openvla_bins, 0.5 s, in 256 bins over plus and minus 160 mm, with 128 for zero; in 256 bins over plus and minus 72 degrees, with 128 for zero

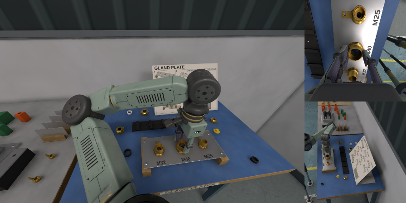R 121 162 395, 0 81 58, 22 57 -79, 38. Base. Camera 1323, 0 -81 -58

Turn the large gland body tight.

128 128 128 128 122 124 113 128 128 128
